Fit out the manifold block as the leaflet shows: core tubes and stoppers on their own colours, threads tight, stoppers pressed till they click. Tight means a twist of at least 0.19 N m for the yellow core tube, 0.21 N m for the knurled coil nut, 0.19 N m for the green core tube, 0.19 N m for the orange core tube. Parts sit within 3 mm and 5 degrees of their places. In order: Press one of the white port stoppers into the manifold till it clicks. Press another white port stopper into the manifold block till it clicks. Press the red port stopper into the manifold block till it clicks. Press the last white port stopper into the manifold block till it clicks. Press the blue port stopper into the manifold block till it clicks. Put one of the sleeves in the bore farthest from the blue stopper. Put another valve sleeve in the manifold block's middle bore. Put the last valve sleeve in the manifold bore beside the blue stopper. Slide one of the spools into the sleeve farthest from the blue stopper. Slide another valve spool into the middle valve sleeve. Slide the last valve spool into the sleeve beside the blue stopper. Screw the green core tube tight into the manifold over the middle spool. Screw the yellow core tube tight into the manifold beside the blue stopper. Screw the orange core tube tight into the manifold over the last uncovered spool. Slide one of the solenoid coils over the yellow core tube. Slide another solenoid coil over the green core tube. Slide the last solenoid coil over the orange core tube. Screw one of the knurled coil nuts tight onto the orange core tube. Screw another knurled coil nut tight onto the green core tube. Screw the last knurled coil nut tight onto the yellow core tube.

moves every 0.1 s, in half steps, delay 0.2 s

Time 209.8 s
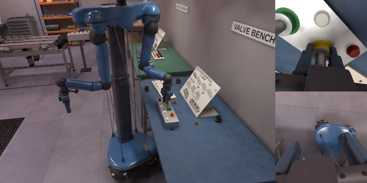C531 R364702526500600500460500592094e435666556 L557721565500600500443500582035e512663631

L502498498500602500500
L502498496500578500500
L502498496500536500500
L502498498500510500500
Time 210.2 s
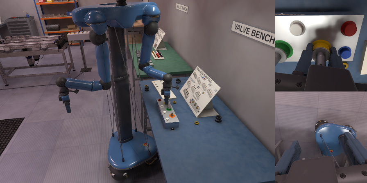C531 R364702526500600500460500592094e435666556 L557721566500600500517500599036e512662632

hold
hold
L502498496500528500500
L502498496500550500500
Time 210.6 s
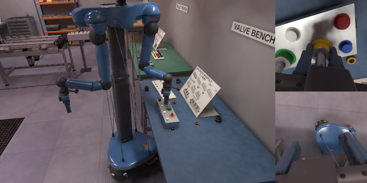C531 R364702526500600500460500592094e435666556 L557721566500600500532500595035e512663631

L500498498500536500500
L498498498498514500500
hold
hold
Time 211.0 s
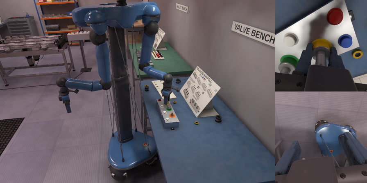C531 R364702526500600500460500592094e435666556 L557721565500600500553500585036e512663631

L500498498500500500514
L500498498500500500508
hold
hold
L498500500
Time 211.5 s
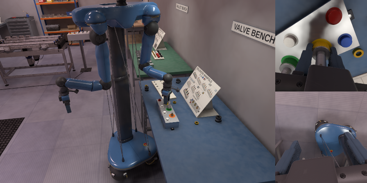C531 R364702526500600500460500592094e435666556 L557721565501600500555500584035e512663631

hold
L500500502500492502500
L500500502500460502500
L500500500500426500500
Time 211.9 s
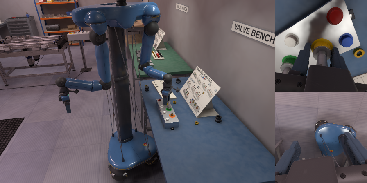C531 R364702526500600500460500592094e435666556 L557721565501600500555500584044e512662631

L500500500500410500500
L500500500500408500500
L500498500500408500500
L500498500500408500500
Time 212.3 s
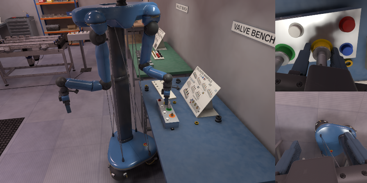C531 R364702526500600500460500592094e435666556 L557721565500600499510501599044e512663631

L500500500500406500500
L500500500500410500500
L500500500500432500500
L500500500500454500500
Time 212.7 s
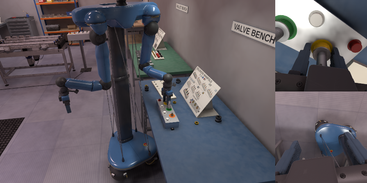C531 R364702526500600500460500592094e435666556 L557721565501600500443501582044e512663631

L500500500500476500500
hold
hold
L500500502500500500460
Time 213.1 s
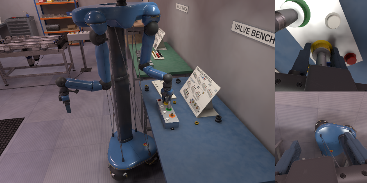C531 R364702526500600500460500592094e435666556 L557721565501600500416501554044e512663631

L500500500500500500460
L500500500500500500460
L502500500500500500463
L502500498500506500500
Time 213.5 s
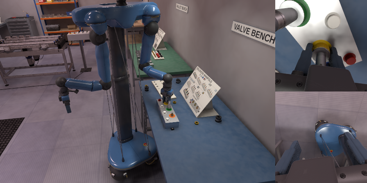C531 R364702526500600500460500592094e435666556 L557721565500600500416500554036e512663631

L502500498500528500500
L502500498500548500500
L502500498500536500500
hold
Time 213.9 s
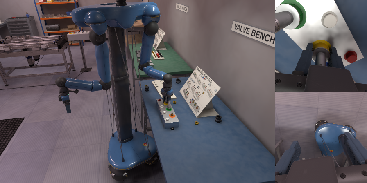C531 R364702526500600500460500592094e435666556 L557721565500600500424500565035e512663631

hold
L502500498500522500500
L502500498500540500500
L502500498500530500500
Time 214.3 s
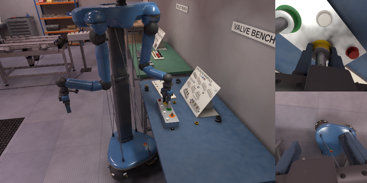C531 R364702526500600500460500592094e435666556 L557721565500600500433500574036e512663631

hold
hold
L502500498500514500500
L502500498500526500500
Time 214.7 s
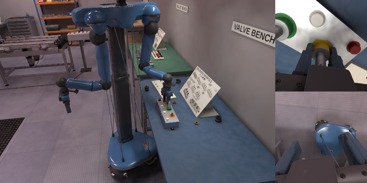C531 R364702526500600500460500592094e435666556 L557721565500600500446500584035e512663631

L502500498498520500500
hold
hold
L502498498500500498518
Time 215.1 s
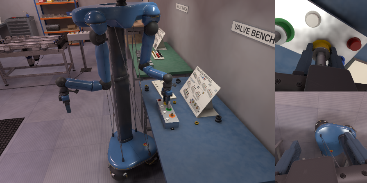C531 R364702526500600500460500592094e435666556 L557721566500600500457500590035e512663631

hold
L502500498500500500500
hold
hold
hold
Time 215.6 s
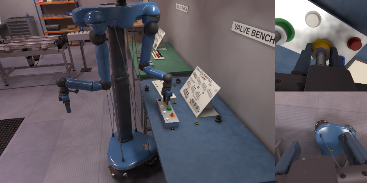C531 R364702526500600500460500592094e435666556 L557721565500600500457500590046e512663631

L500496500
L500480500
L500458500
L500436500
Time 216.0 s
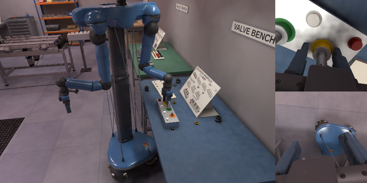C531 R364702526500600500460500592094e435666556 L557721565500600500457500590053e512663631

L500420500
L500420500
L502434500500498500500
L512462500500490500500
